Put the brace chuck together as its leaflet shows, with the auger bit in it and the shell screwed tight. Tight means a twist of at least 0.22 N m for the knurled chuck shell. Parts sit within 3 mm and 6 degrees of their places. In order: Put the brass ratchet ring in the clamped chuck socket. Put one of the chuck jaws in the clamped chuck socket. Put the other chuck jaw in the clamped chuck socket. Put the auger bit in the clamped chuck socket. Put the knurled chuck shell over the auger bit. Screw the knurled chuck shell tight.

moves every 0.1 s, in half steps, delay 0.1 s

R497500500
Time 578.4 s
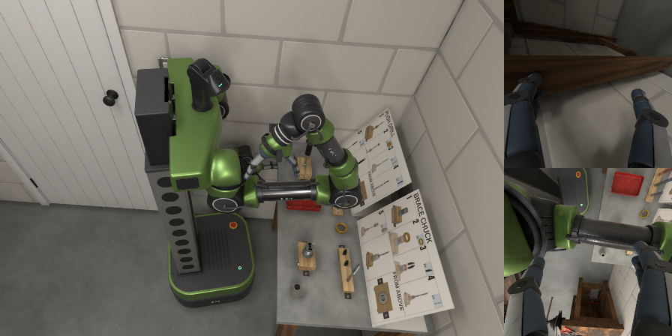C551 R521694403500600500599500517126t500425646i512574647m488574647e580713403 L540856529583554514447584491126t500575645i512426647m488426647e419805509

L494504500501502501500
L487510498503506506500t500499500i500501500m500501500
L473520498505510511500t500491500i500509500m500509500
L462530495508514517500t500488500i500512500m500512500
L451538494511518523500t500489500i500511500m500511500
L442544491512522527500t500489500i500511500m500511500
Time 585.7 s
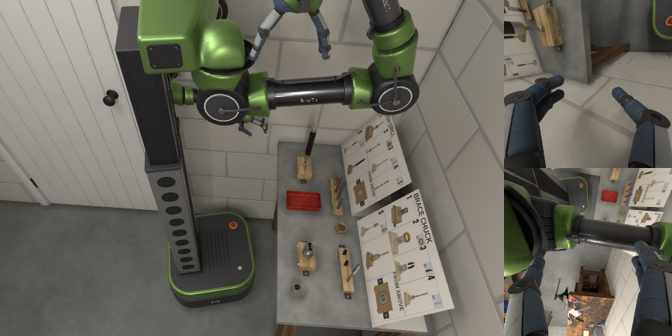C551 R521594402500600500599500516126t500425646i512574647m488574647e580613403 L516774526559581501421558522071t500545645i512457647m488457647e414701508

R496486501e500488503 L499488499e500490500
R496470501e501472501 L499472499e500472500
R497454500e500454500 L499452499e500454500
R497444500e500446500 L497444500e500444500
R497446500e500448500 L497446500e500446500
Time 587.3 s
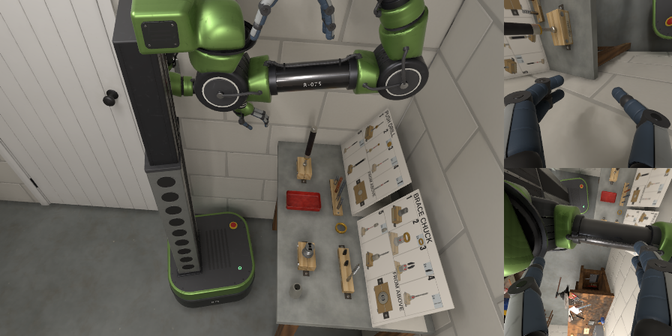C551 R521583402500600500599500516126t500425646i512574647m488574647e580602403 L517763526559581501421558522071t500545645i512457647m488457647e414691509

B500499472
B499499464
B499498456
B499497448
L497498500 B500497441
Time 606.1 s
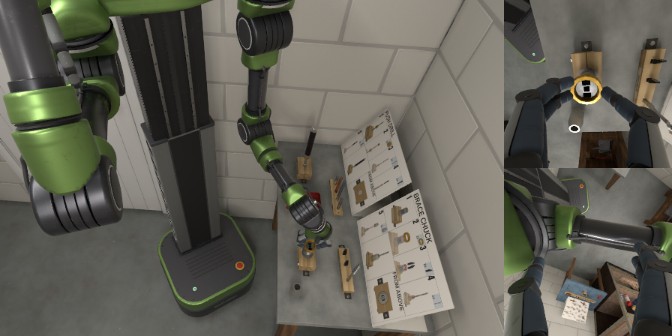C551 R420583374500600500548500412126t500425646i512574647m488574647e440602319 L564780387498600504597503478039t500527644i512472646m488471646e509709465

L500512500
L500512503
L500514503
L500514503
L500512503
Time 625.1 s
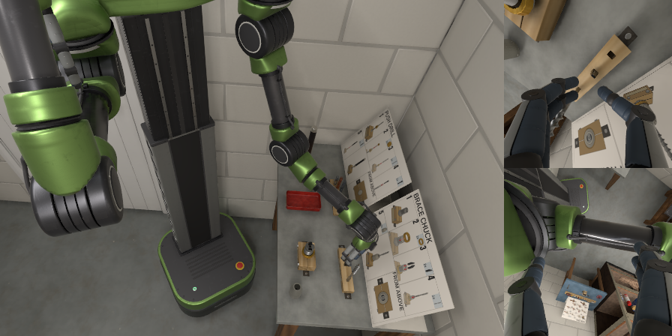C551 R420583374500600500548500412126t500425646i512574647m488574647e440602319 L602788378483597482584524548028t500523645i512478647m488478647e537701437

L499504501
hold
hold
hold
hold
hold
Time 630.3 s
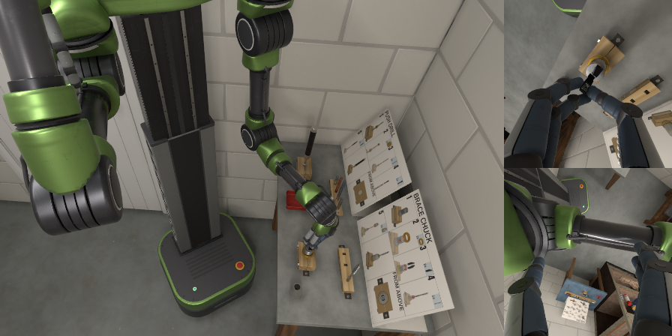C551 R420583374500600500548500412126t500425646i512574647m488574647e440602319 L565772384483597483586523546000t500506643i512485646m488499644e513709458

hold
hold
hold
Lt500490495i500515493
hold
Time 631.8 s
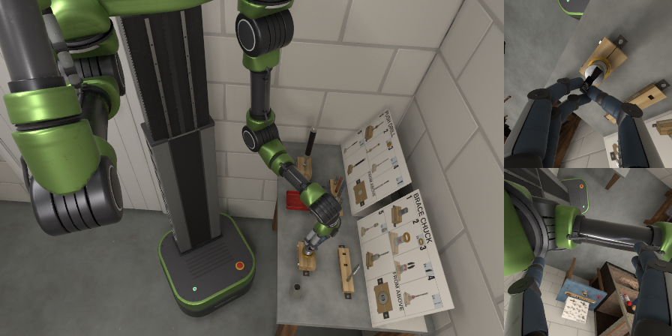C551 R420583374500600500548500412126t500425646i512574647m488574647e440602319 L565774384477596482584529546000t500506643i512486646m488499643e514709457

L500510503
L500512503
L500512503
L500512503
L500510500
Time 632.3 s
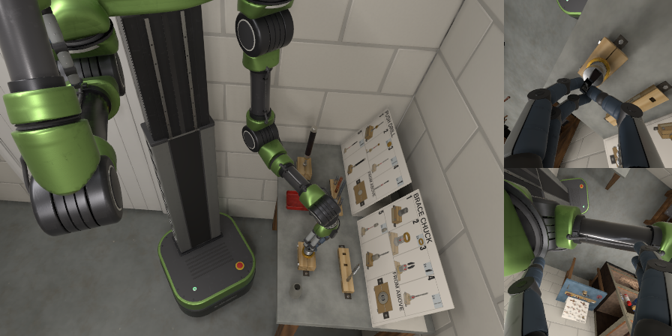C551 R420583374500600500548500412126t500425646i512574647m488574647e440602319 L565777384477596482584529546000t500506643i512486646m488499643e514709457

L499508501
hold
L500502503
hold
hold
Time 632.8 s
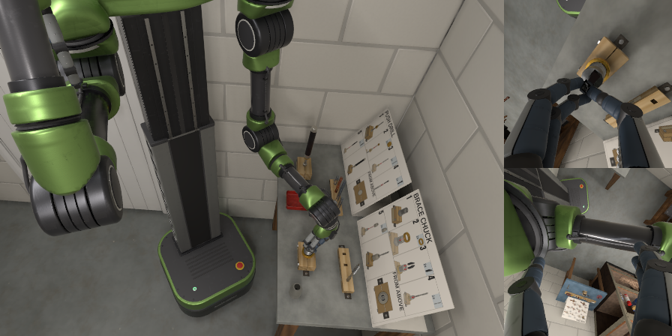C551 R420583374500600500548500412126t500425646i512574647m488574647e440602319 L565779384477596482584529546000t500506643i512486646m488499643e514709457

hold
Lt500492497i500512496m500504498
Lt500497499i500504499m500501499
Lt500501500i500499500m500499500
Lt500502500i500498500m500498500
Lt500503500i500497500m500497500
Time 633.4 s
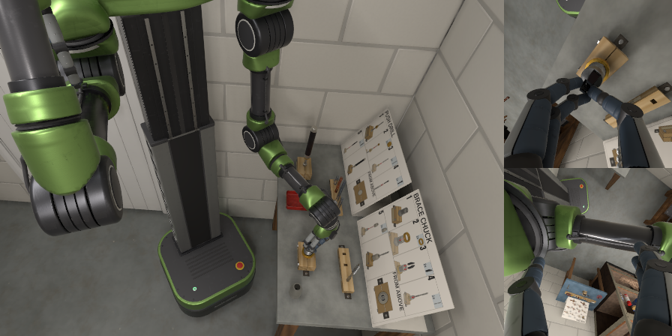C551 R420583374500600500548500412126t500425646i512574647m488574647e440602319 L566779384477596482584529546000t500508644i512484647m488498644e514709457

Lt500504500i500496500m500496500
Lt500511501i500493500m500487502
Lt500513501i500496500m500486502
Lt500514502i500501500
L499502501501500501500t500513502m500494501
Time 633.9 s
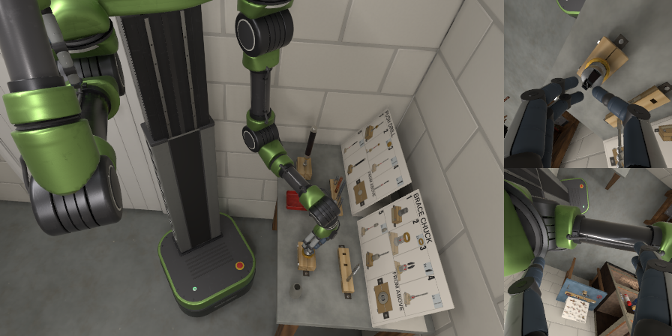C551 R420583374500600500548500412126t500425646i512574647m488574647e440602319 L565778384477596482584529546018t500516643i512478647m488485645e514709457

Lt500507502i500502500m500497501
Lt500499501m500498501
Lt500496500
Lt500496500
Lm500499500
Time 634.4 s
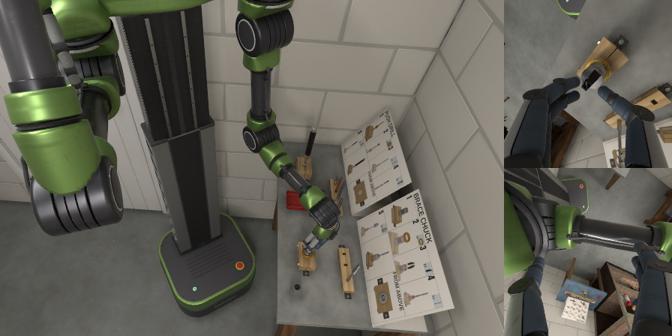C551 R420583374500600500548500412126t500425646i512574647m488574647e440602319 L565779384477596483584529546025t500523646i512480647m488481647e515709456

hold
hold
L500474503
L503450503t500504500i500496500m500496500
L520434498502500496500i500495500m500495500
L544438491506502492500i500496500m500496500
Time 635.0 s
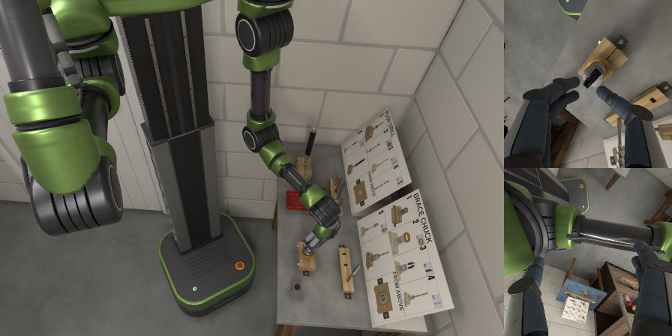C551 R420583374500600500548500412126t500425646i512574647m488574647e440602319 L565776384477596482584529546026t500522646i512479647m488479647e514709457

L584456481510504488500
L620474473513506485500
L634490464513506485500
L629500461513506485500
L597510463
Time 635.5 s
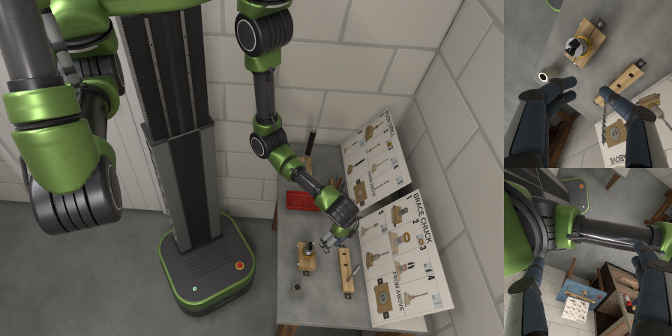C551 R420583374500600500548500412126t500425646i512574647m488574647e440602319 L579768381483598488587521546033t500525646i512476647m488476647e523707447

L563518465506504492500
L530516477
hold
hold
hold
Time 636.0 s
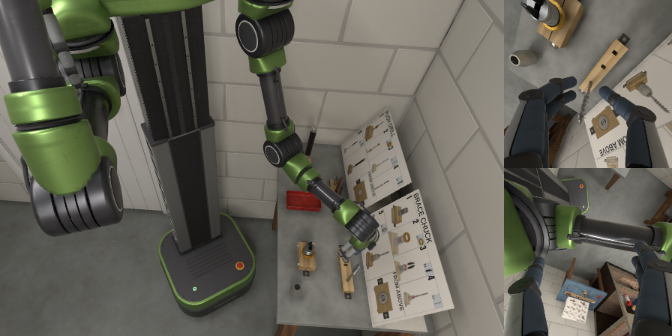C551 R420583374500600500548500412126t500425646i512574647m488574647e440602319 L596770374488599494589513544033t500525646i512476647m488475647e532703436

hold
hold
hold
hold
L499498501
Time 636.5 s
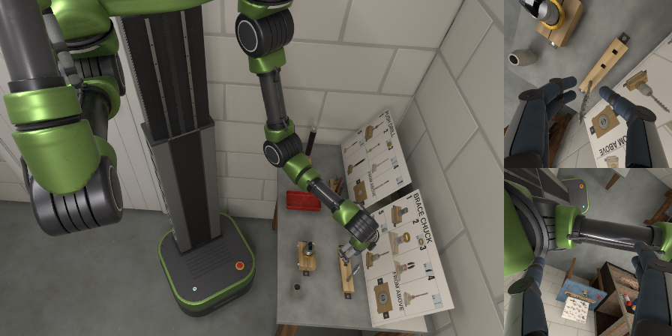C551 R420583374500600500548500412126t500425646i512574647m488574647e440602319 L596770374489599494589513544033t500525646i512476647m488475647e532703436

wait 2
L503506492i500501500m500501500
L509514480
L514524471
L517526465500498500500t500499500
L518528467t500495498i500503499m500503499
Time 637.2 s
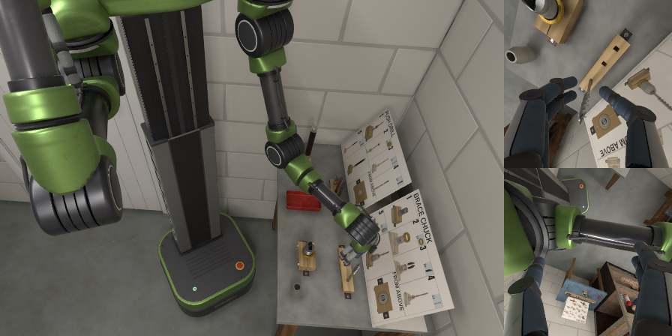C551 R420583374500600500548500412126t500425646i512574647m488574647e440602319 L597772371489599494589513544032t500525646i512476647m488476647e534701434

L515524469t500496500i500503500m500503500
L512518475t500495500i500505500m500505500
L508512482t500500501i500501500m500501500
L505506490t500497499i500503499m500503499
Lt500499500i500502500m500502500
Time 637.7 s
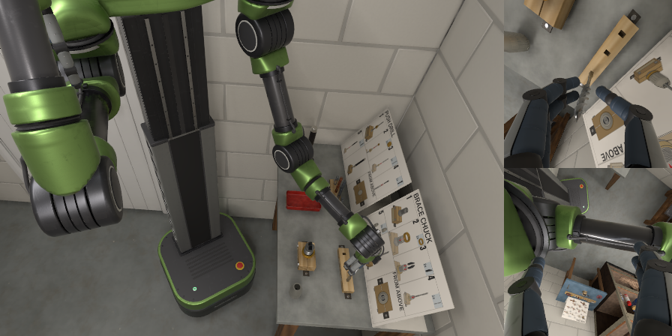C551 R420583374500600500548500412126t500425646i512574647m488574647e440602319 L600777366488599494589513545023t500520645i512480646m488480646e539697427

Lt500497499i500502500m500502500
Lt500498501
Lt500496500i500504500m500504500
Lt500496500
Lt500495500i500504500m500504500
Lt500496500i500504500m500504500
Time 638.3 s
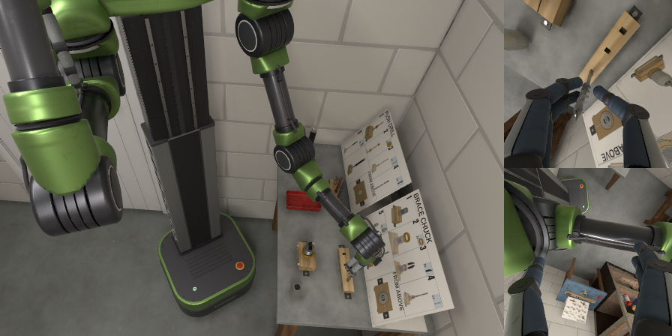C551 R420583374500600500548500412126t500425646i512574647m488574647e440602319 L601778364489599494589513545016t500516645i512484646m488484646e539697426

Lt500496500i500504500m500504500
Lt500495500i500504500m500504500
Li500504500m500504500
Lt500500501i500504500m500499500
Lt500501500i500505500m500499500
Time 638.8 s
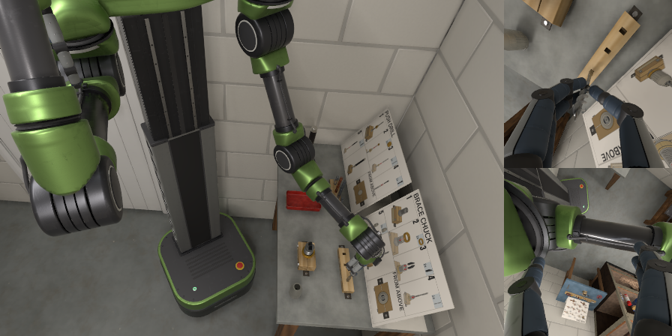C551 R420583374500600500548500412126t500425646i512574647m488574647e440602319 L601778364489599494589513545004t500510646i512490646m488489647e539697426

Li500505500
Lt500497499i500500499m500501500
Lt500493498i500502499m500504499
hold
Lt500496498i500502499
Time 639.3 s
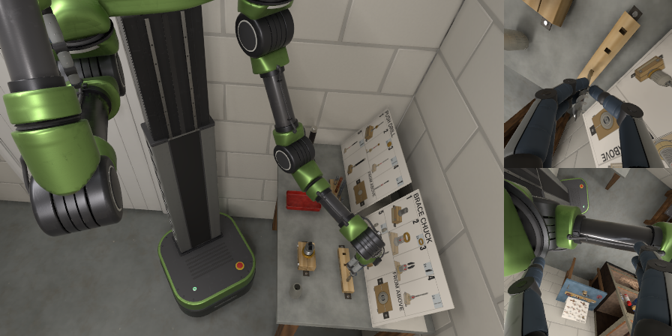C551 R420583374500600500548500412126t500425646i512574647m488574647e440602319 L601778365489599494589513545002t500509646i512493646m488488647e539697426

Lt500498499
hold
hold
L500474503i500499500
L497450503
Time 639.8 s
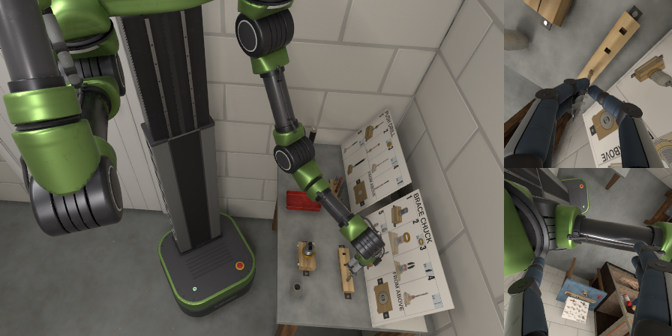C551 R420583374500600500548500412126t500425646i512574647m488574647e440602319 L601778365489599494589513545001t500509645i512494646m488488647e539697426

L491426508
L480414514
L455408531
L429404547t500497499i500502500m500505498
L406404564t500496499
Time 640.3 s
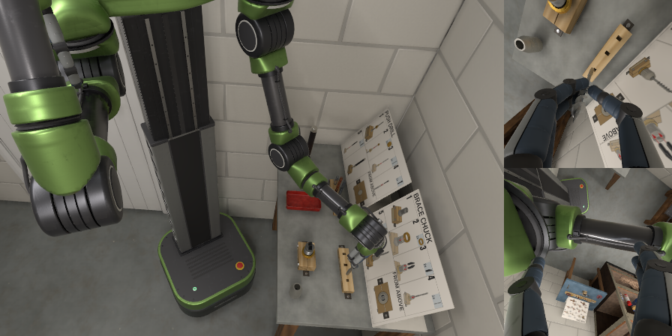C551 R420583374500600500548500412126t500425646i512574647m488574647e440602319 L597763367489599494589513545001t500509645i512493646m488488647e535700430

L393404570m500506498
L387408576t500496498
L386414577
L390434573
L402456565
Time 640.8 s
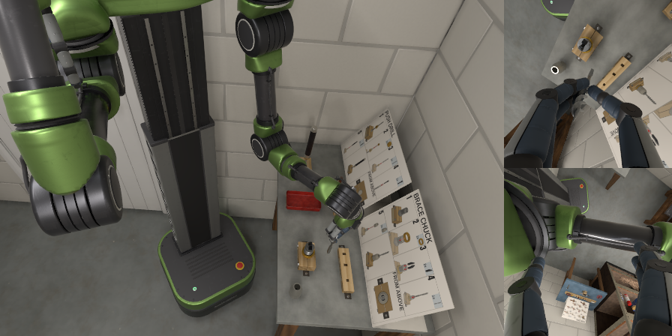C551 R420583374500600500548500412126t500425646i512574647m488574647e440602319 L578746379489599493589512545000t500508645i512494646m488488647e521707446

L431492546501502504500
L460518527
L483526514
hold
hold
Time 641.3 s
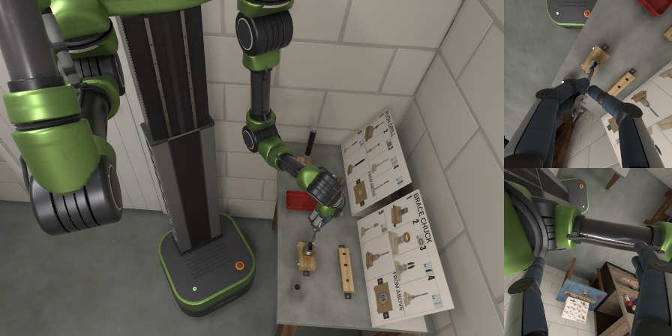C551 R420583374500600500548500412126t500425646i512574647m488574647e440602319 L564743388488599494589514544000t500508645i512494646m488488647e514708456

Lt500497499
Lt500498499i500500499m500505498
hold
hold
Lt500497499i500500501m500504498
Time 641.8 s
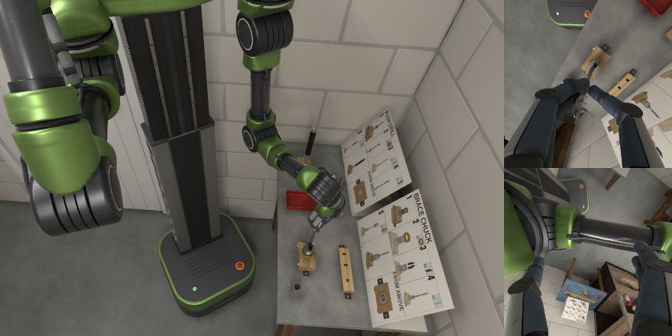C551 R420583374500600500548500412126t500425646i512574647m488574647e440602319 L564744388488599494589514544001t500509645i512494645m488489647e514709456

hold
hold
L501500501499502499500
L501500501499508496500
L500502503499514496500
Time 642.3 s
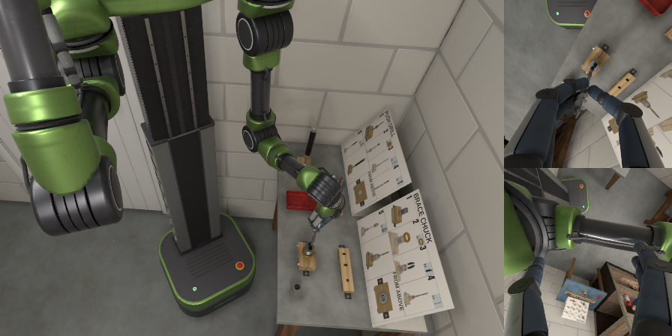C551 R420583374500600500548500412126t500425646i512574647m488574647e440602319 L564745388488599494589514543000t500509645i512493647m488489646e514709456

L500502503499520496500
L500502503497518497500
L501502501
L500504503499506499500
L500508503
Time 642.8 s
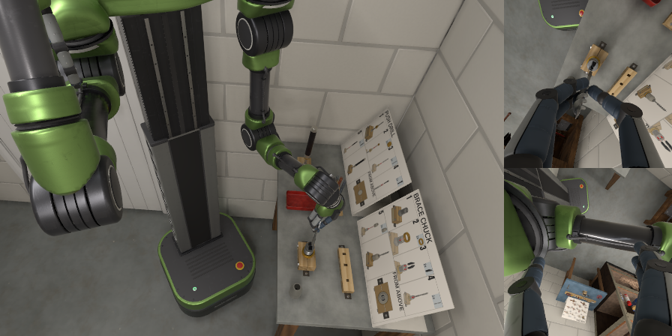C551 R420583374500600500548500412126t500425646i512574647m488574647e440602319 L565745388490599494593512534000t500509645i512493647m488489646e513709458

L500510503
L499512501
L499512501
L499512501
L500514503t500497499i500501499m500502500
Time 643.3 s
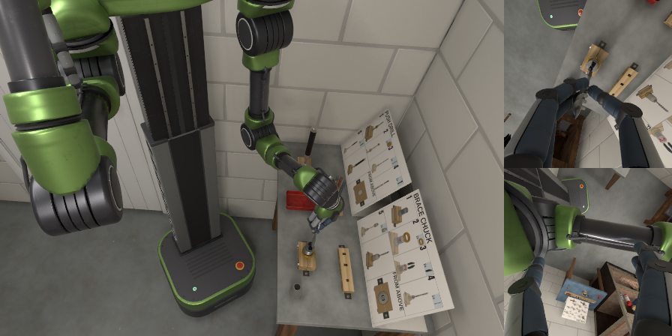C551 R420583374500600500548500412126t500425646i512574647m488574647e440602319 L565747388490599494594512533000t500508645i512493647m488489646e512709459

L500516503t500496499
L500516503i500502499m500503500
L500516503
L500516503t500497498
L500496503
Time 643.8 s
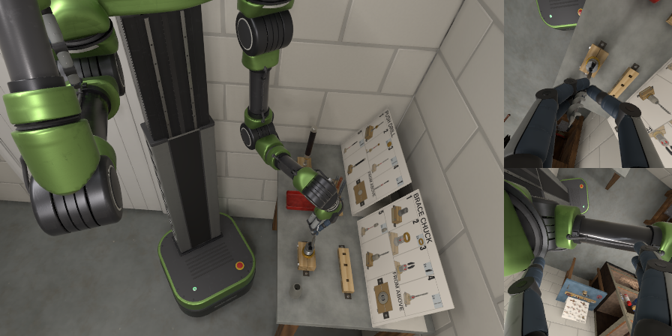C551 R420583374500600500548500412126t500425646i512574647m488574647e440602319 L565750388490599494594512533000t500507645i512494646m488489647e512709460

Lt500497499
hold
hold
hold
hold
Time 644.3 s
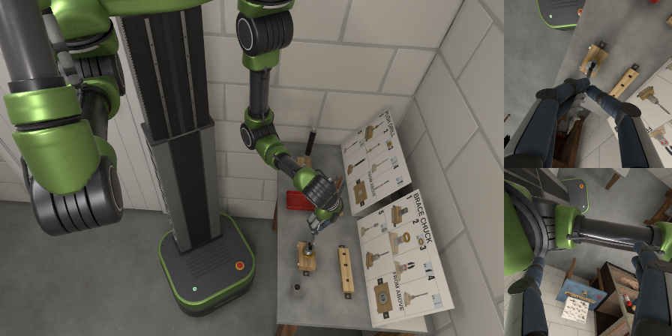C551 R420583374500600500548500412126t500425646i512574647m488574647e440602319 L565749388490599494594512533000t500506645i512494646m488488647e512709460

Lt500498500
hold
Lt500498499
L499496501
L499490501
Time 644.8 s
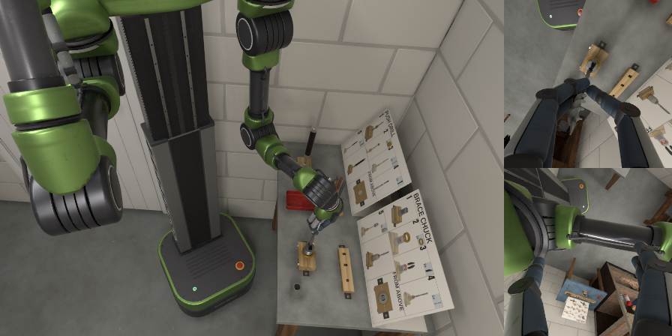C551 R420583374500600500548500412126t500425646i512574647m488574647e440602319 L565749388490599494594512533000t500506645i512494646m488488647e512709460

L499488501
hold
hold
L500498503
hold
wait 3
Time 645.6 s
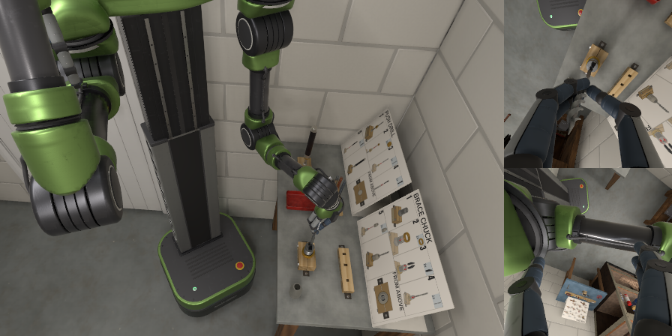C551 R420583374500600500548500412126t500425646i512574647m488574647e440602319 L565748388490599494594512533000t500506645i512494646m488488647e512709459

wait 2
L501500501500512500500
L501502501501524501500
L503502503503534500500
L503502503503536500500
L503502503501528499500
hold
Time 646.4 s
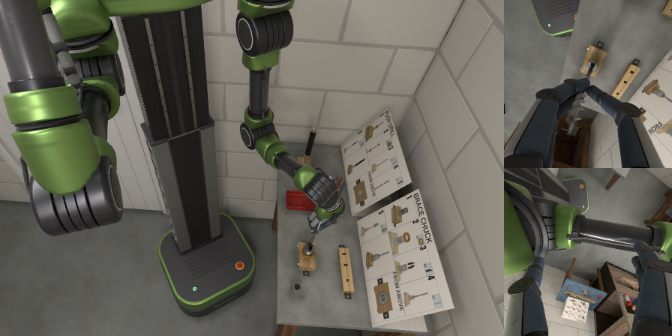C551 R420583374500600500548500412126t500425646i512574647m488574647e440602319 L565748388489599496597512521000t500506645i512494646m488488647e512709460

L500500503500506500500
hold
hold
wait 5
L500502500
L500506500
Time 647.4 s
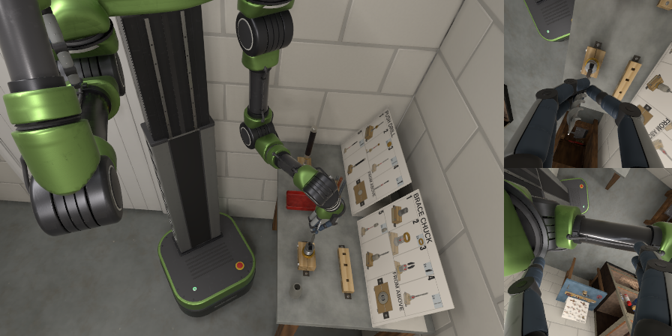C551 R420583374500600500548500412126t500425646i512574647m488574647e440602319 L565749388489599498599511512000t500506645i512494646m488488647e512709460

L500510500
L500512503
L500512503
L500512503
L499514501
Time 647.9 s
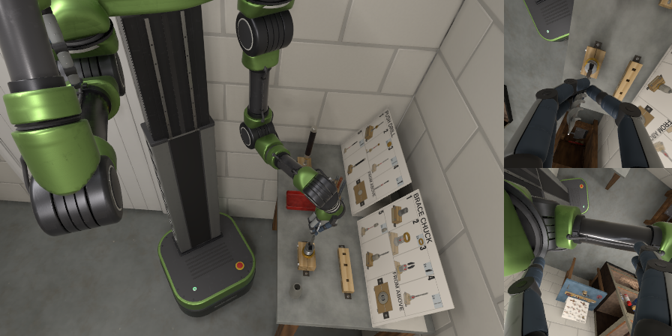C551 R420583374500600500548500412126t500425646i512574647m488574647e440602319 L565751388489599498599511512000t500506645i512494646m488488647e511709461

L499514501
L497514503
L500514503
L500512503
L500512503
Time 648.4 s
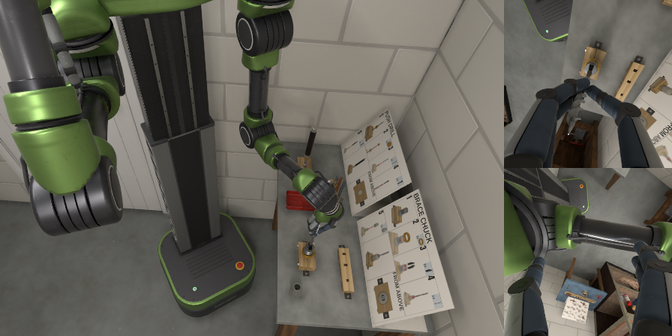C551 R420583374500600500548500412126t500425646i512574647m488574647e440602319 L565754388489599498599511512000t500506645i512494646m488488647e511709461

L500512503
L499514501
L499514501
L499514501
L500514503
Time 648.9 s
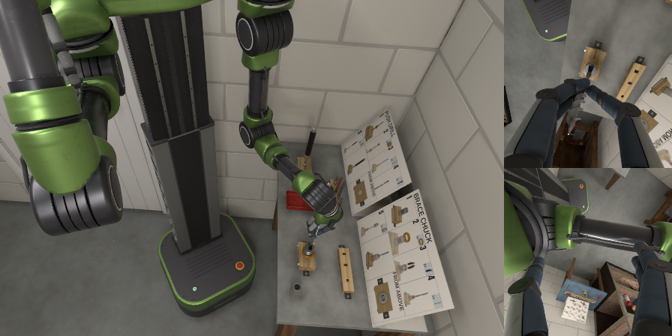C551 R420583374500600500548500412126t500425646i512574647m488574647e440602319 L565756388489599498599512512000t500506645i512494646m488488647e511709461

L500514503
L500514503
L499512501
L499512501
L499512501
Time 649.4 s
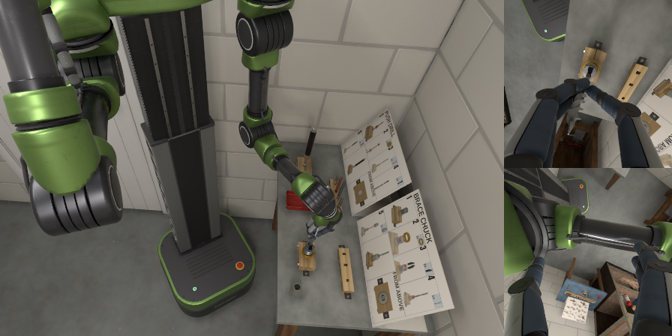C551 R420583374500600500548500412126t500425646i512574647m488574647e440602319 L565760388489599498599512512000t500506645i512494646m488488647e511709462

L500514503
L500514503
L500514503
L499510501
hold
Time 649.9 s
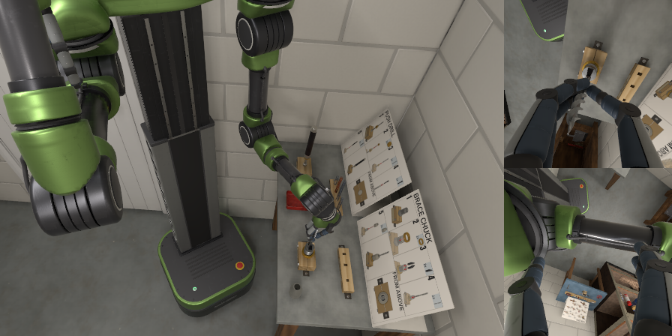C551 R420583374500600500548500412126t500425646i512574647m488574647e440602319 L565763388489599498599511512000t500506645i512494646m488488647e511709462

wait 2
L500500503
Lt500499500i500499500m500503499
Lt500502500i500497500m500502499
Lt500504501i500496501
Lt500504500i500496501
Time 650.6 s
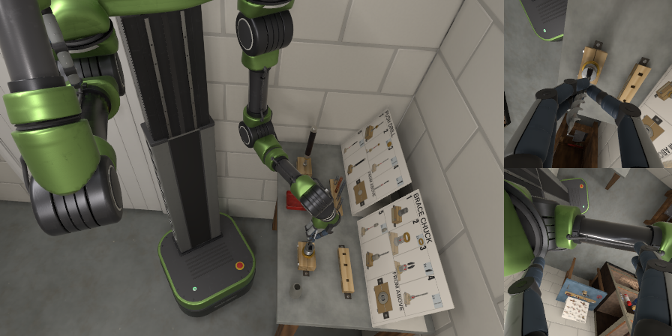C551 R420583374500600500548500412126t500425646i512574647m488574647e440602319 L565763388489599498599511512000t500507645i512494646m488488647e511709462

Li500496501
Lt500503500i500494501m500501499
Li500494501
Lt500503500i500492501m500499499
Lm500498500
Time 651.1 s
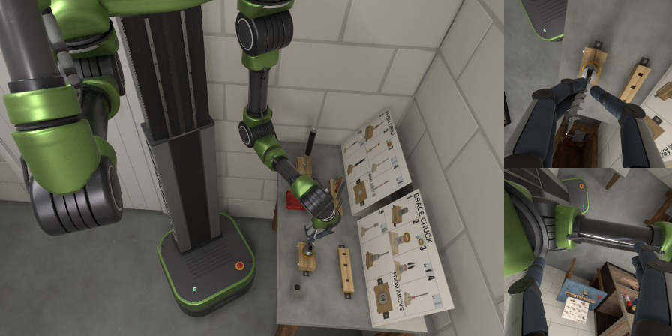C551 R420583374500600500548500412126t500425646i512574647m488574647e440602319 L565764388489599498599511512006t500512645i512489646m488489647e511709462

Lt500503500m500496500
Li500499500
Lt500505500i500498499m500495500
Lt500512500i500490499m500488500
Lt500512500i500489500m500488500
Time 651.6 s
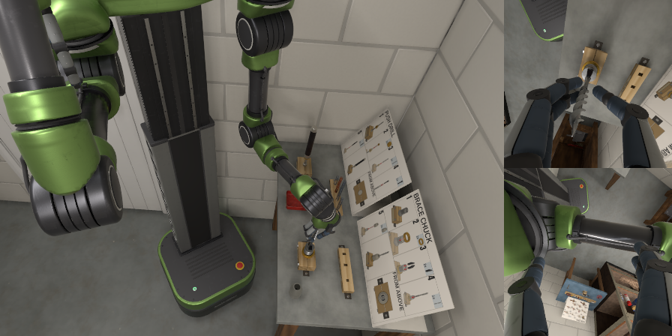C551 R420583374500600500548500412126t500425646i512574647m488574647e440602319 L565764388489599498599511512015t500516645i512483647m488485646e511709462

hold
hold
Li500499500
hold
hold
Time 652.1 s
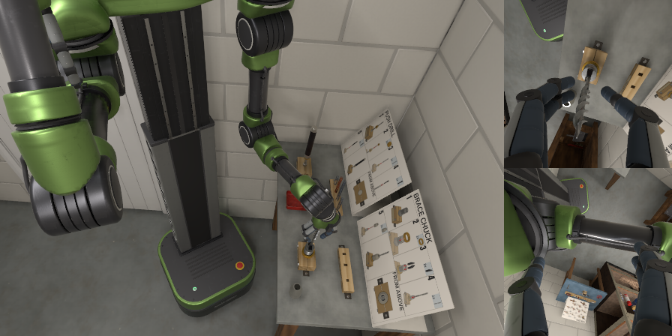C551 R420583374500600500548500412126t500425646i512574647m488574647e440602319 L565764388489599498599511512038t500528645i512473647m488473646e511709462

L496492525
L494484547t500505500i500495500m500495500
L491478552500506494500t500510500i500490500m500490500
L489478532498512489500
L491484473491512481500t500505500
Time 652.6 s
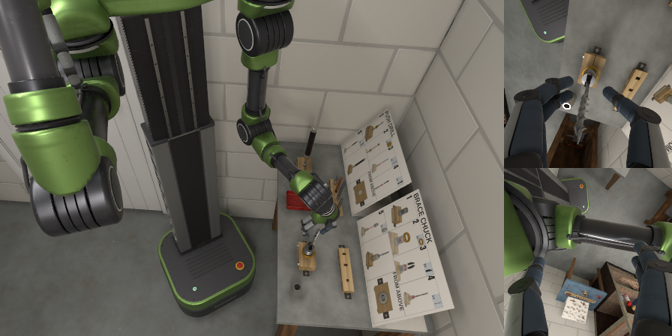C551 R420583374500600500548500412126t500425646i512574647m488574647e440602319 L565762393489599498599511512047t500533645i512469647m488469646e508709466

L491492412484508477500
L479508366474496475500
L459528352465486475500
L442556360457484483500
L433578376449486490500
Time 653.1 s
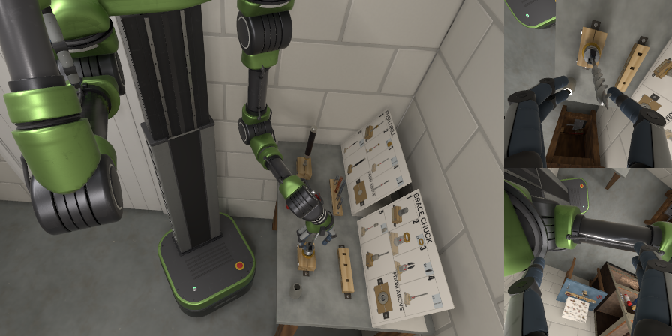C551 R420583374500600500548500412126t500425646i512574647m488574647e440602319 L563761380502599489600498508057t500537645i512463646m488463646e510709463

L438594402449494498500
L450598426452498504500
L467590454464500506500
L482576475476500506500
L495550491
